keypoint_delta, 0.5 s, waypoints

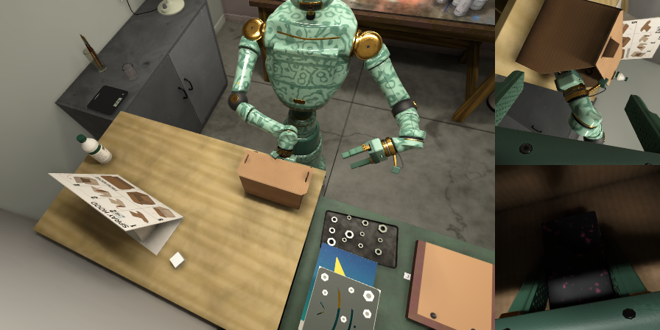R 3 1089 486, -26 73 -63, -93 -1 37, 53. L 276 905 466, -88 46 -9, -46 -89 -7, 108. Base. Camera 1114, -11 88 46, 99 12 0

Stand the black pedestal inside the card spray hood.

R499504500523499490477498507 L499499500501503500502502499 B500500500
